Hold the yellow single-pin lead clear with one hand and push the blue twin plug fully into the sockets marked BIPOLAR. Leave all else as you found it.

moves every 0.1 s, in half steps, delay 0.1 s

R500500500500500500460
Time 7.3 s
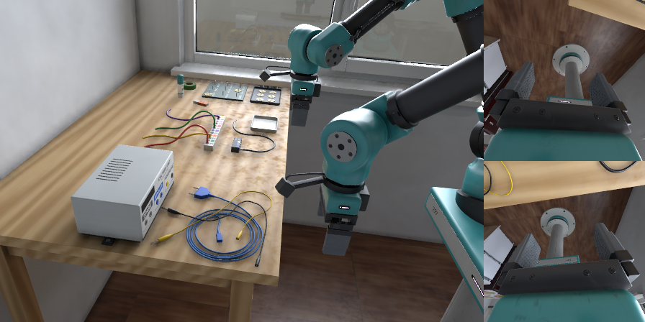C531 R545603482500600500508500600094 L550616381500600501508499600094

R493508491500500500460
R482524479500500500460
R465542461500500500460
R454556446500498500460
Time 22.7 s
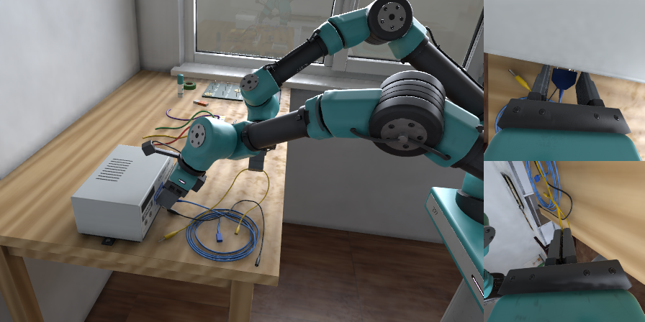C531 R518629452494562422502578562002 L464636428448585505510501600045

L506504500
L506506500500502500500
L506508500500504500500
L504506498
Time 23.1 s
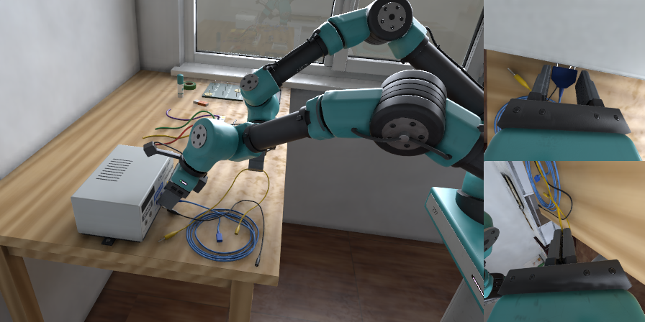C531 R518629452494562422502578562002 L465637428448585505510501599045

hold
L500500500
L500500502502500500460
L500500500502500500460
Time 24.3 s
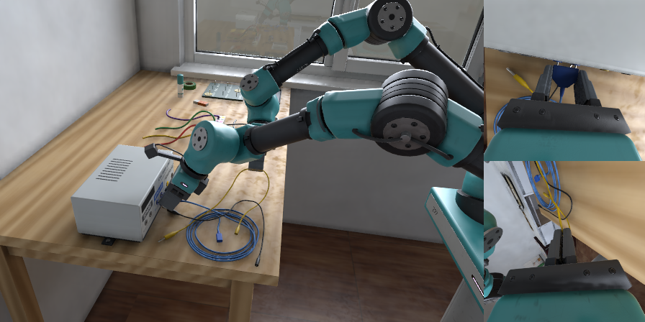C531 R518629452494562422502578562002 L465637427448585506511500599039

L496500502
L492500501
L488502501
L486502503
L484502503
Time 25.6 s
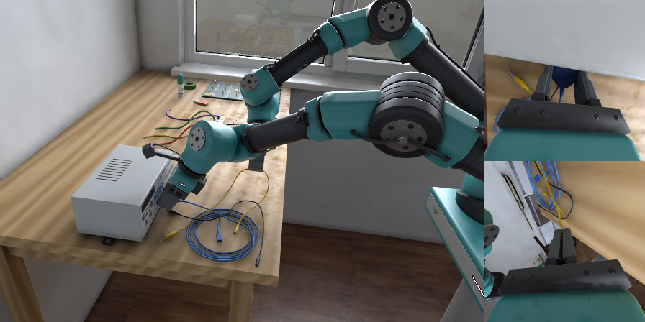C531 R518629452494562422502578562002 L464637428448585506511500599039

L500500500
hold
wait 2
L500500500500500500515
hold
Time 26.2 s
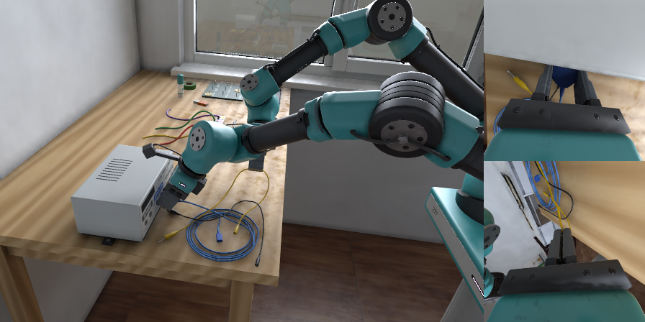C531 R518629452494562422502578562002 L464637428448585506511500599039

hold
hold
hold
R500506500508500499500 L504490500
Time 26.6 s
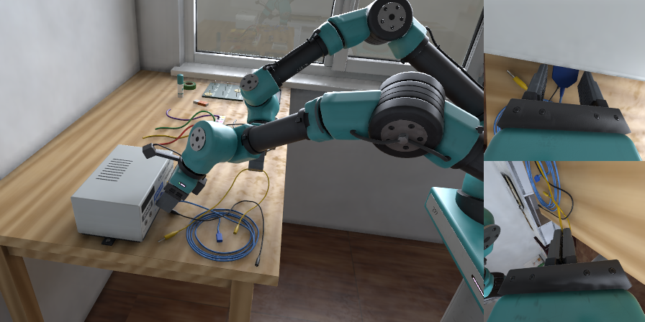C531 R518629452494562422502578562002 L464637428448585506511500599054

R500512500520500500500 L510476499
R502518498530500498500 L515462491
R502520498534500497500 L518456479
R500520498536500497500 L517448459
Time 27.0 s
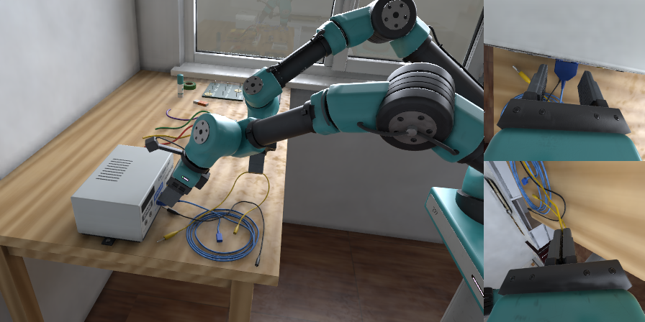C531 R518632452495574433504567574002 L467631426447585506511500599054

R500520500536500499500 L519448441
R500520498536500499500 L519448433
R500518500536500499500 L517452437
R500518500536500499500 L512462447
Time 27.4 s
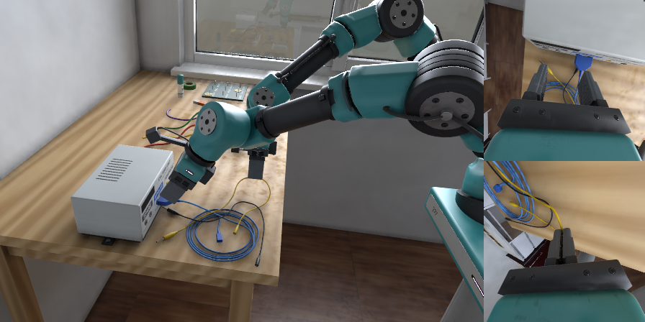C531 R518636452497589454505546589002 L470620414447585506511500599054

R500518498536500499500 L509472461
R500520500536500497500 L506486480
R500518500536500497500
R500518500534500499500
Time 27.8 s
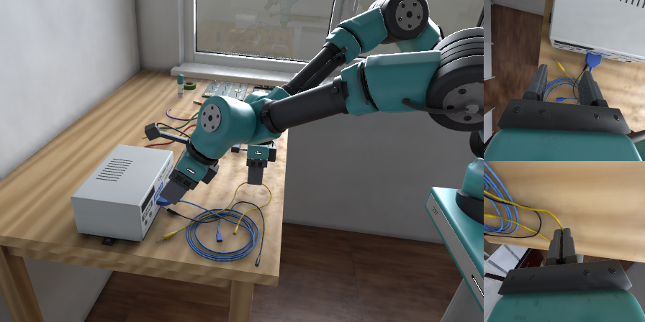C531 R518640452499598480505520598002 L472615407447585506511500599054

R502516502532500500500
R500522500522500500500
R500528498
R500520500
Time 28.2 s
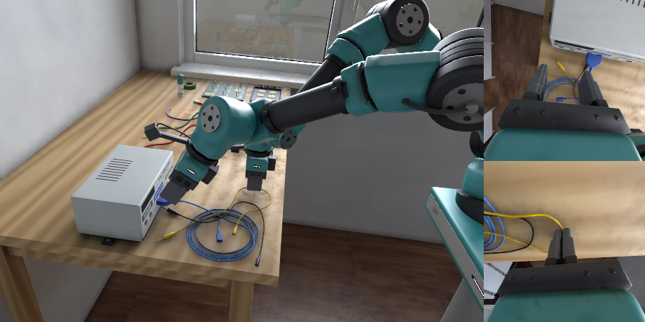C531 R518644452500600499505501600002 L472615407447585506511500599054

hold
hold
hold
hold
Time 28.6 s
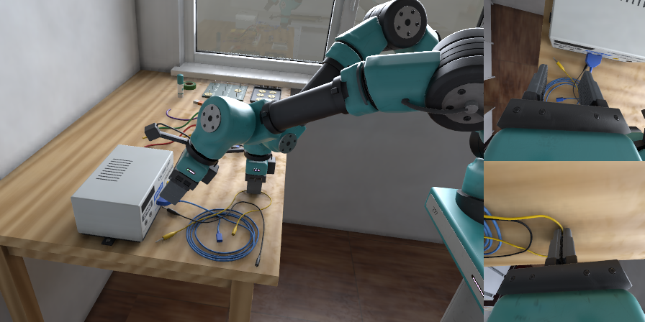C531 R518646452500600499505501600002 L472615407447585506511500599054

R500502500500500500518
hold
hold
hold
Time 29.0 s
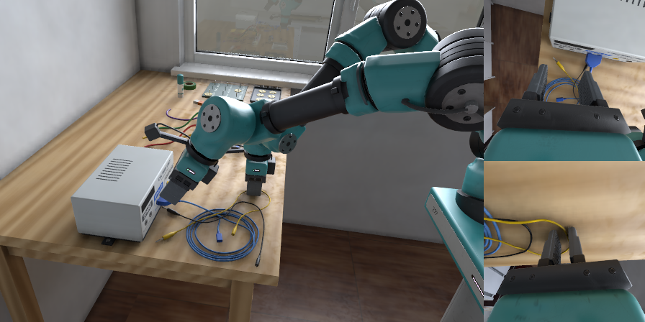C531 R518646452500600499505501600020 L472615407447585506511500599054

R500498500
R500488500
R502474502
R503458514
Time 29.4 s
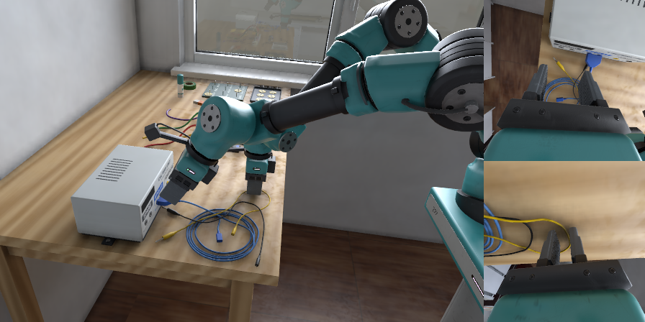C531 R518644452500600499505501600020 L472615407448585506511500599054

R508444533
R510440553
R513442565
R514452559
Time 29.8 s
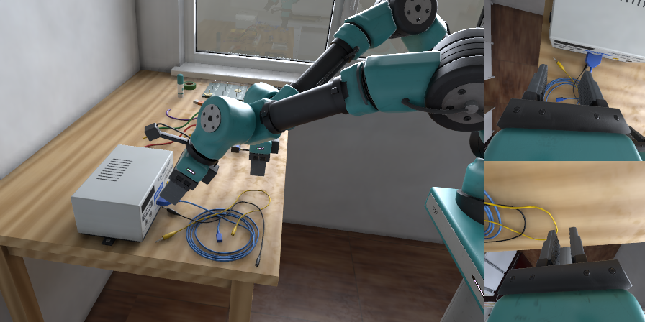C531 R520632460500600499505501600020 L472615407448585506511500599054

R509468541
R504482524
hold
hold
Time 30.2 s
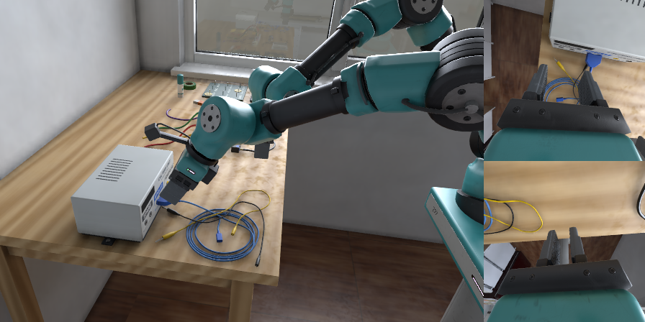C531 R522626468500600499505501600020 L472615407447585506511500599054

hold
hold
hold
hold
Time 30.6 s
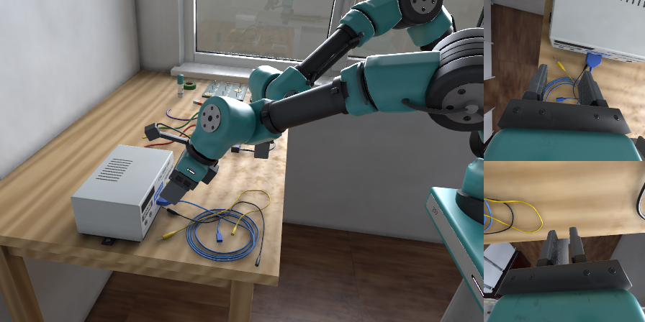C531 R522626468500600499505501600020 L472615407447585506511500599054

hold
hold
hold
hold
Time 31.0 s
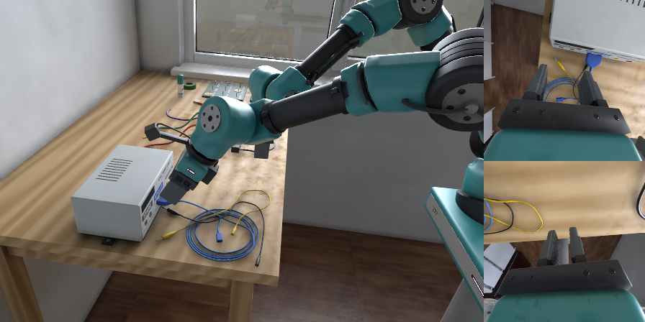C531 R522626468500600499505501600020 L472615407447585506511500599054

hold
hold
hold
hold
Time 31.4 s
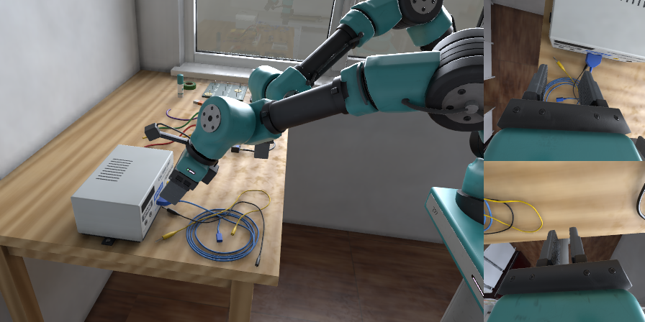C531 R522626468500600499505501600020 L472615407447585506511500599054

hold
hold
hold
hold
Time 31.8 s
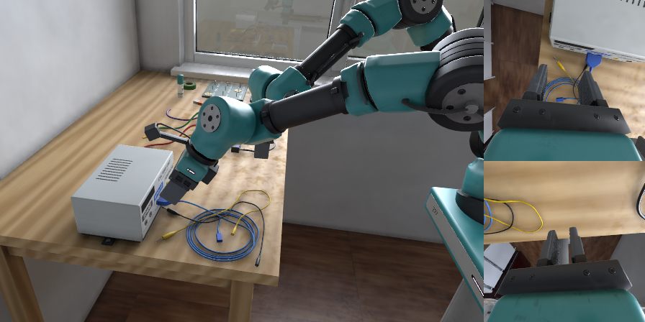C531 R522626468500600499505501600020 L472615407447585506511500599054

done
